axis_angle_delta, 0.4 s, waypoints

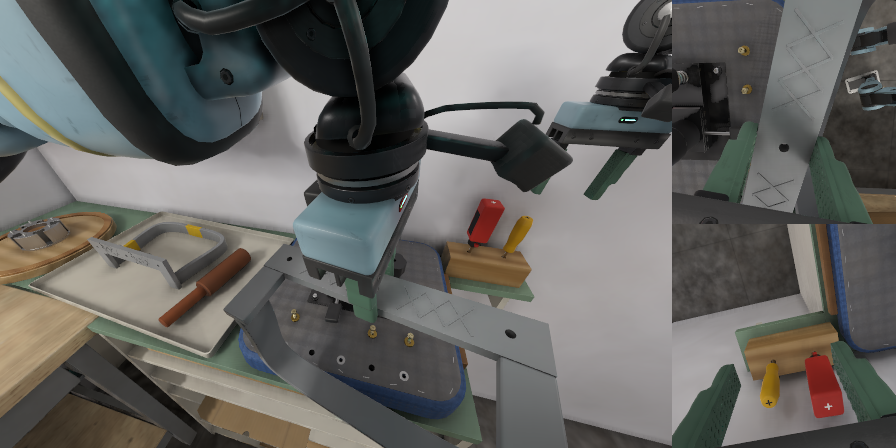R 517 -375 325, 1 1 -100, 23 97 1, 70. L 331 -39 308, 7 -15 -99, -88 47 -13, 40. Base. Head 0 35. Camera 185 0 486, 82 0 -57, 0 -100 0

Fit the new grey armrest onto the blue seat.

right position: 0.0 0.0 0.0
left position: 0.2 3.2 -15.0; rotation: 0.47 0.30 0.83 17.9; gripper: 3.0
base: 0.0 0.0 0.0
